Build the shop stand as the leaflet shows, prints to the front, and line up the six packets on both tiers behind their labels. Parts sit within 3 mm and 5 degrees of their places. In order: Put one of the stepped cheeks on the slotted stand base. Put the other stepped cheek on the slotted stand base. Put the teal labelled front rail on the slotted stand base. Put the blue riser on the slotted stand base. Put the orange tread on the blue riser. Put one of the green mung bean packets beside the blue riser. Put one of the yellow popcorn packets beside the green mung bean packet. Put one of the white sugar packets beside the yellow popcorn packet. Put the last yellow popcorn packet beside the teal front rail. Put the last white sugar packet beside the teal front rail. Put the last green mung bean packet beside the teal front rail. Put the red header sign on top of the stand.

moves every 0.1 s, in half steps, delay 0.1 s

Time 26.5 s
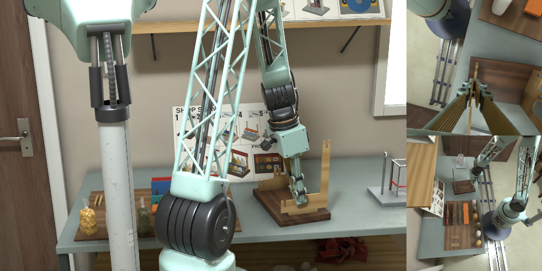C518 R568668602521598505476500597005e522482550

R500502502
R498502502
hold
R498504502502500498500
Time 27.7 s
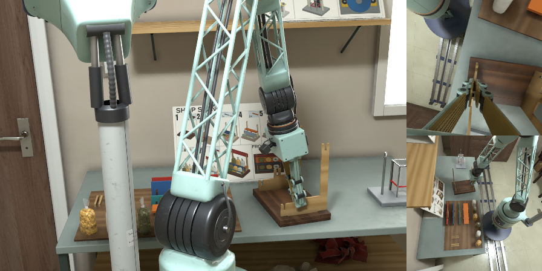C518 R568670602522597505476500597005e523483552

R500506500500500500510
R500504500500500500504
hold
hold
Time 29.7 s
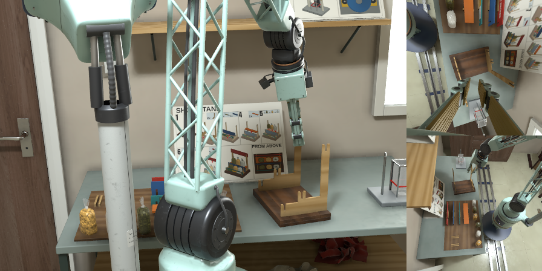C518 R568621612519594528512469594027e499471510

hold
hold
hold
B499498503
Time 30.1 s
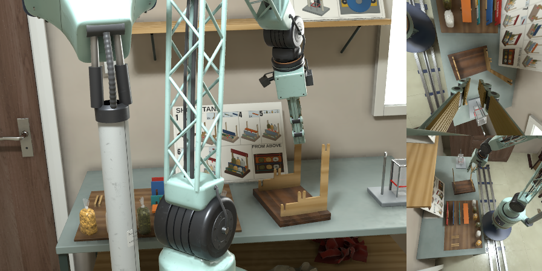C518 R568620612520594529512468594027e499471509

B496495508
B493490515
R502500500 B490486522
B487482528
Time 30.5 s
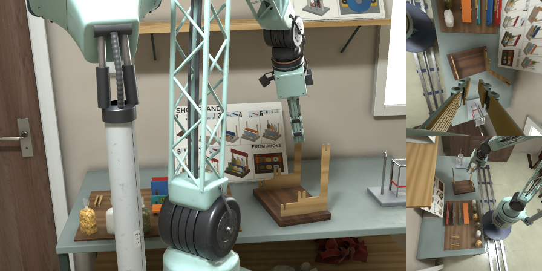C518 R568620615519593530509468594027e500471509

B483478534
B479475539
B475471545
B471468551
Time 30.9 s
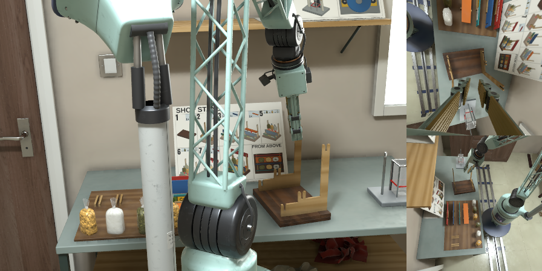C518 R567620622517593531500468595027e510471510

R500502502 B466465556
B461463560
B456462563
B451461567
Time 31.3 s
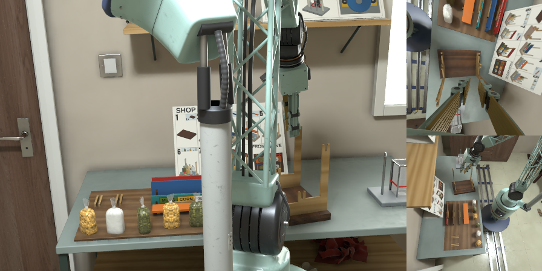C518 R566620631512594533485468594027e526471511

B447461570
B442462573
B437464576
B433466577
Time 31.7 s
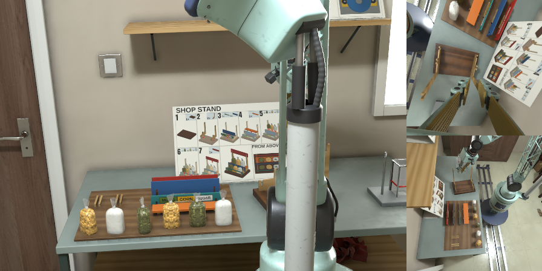C518 R566620636505594535466469589027e550471513

B430468578
B428472578
B427477578
B427481577
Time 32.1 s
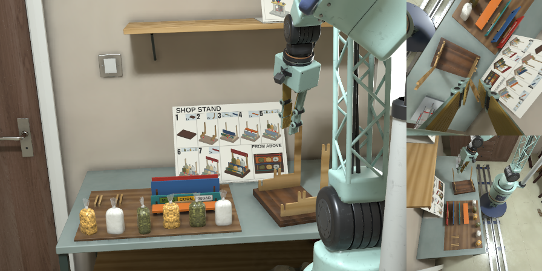C518 R566620637497594535447469579027e577471513

B428485576
B429490574
B431494573
B434498570
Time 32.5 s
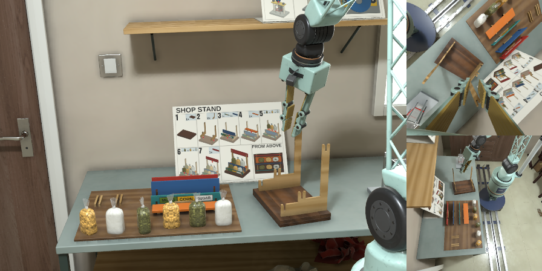C518 R567620630490594534432469566027e605471513

B439501566
B444504563
B449506559
B454507554
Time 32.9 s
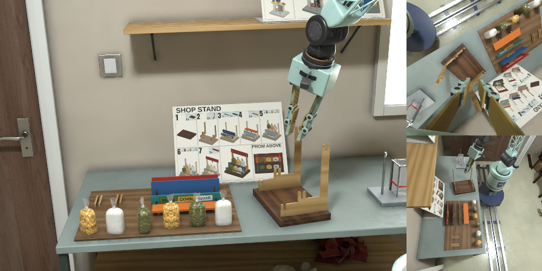C518 R568620619483594531420469552027e628471511

B459508548
B464509543
B470509538
B475508533
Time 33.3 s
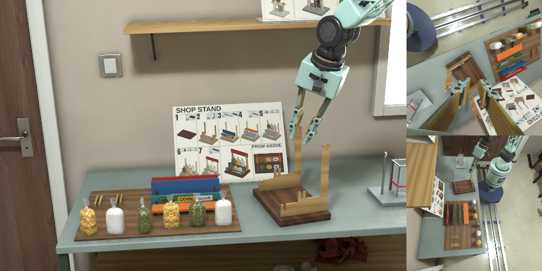C518 R570620609479593529414468540027e645471510

B480506526
B485505520
B490504514
hold
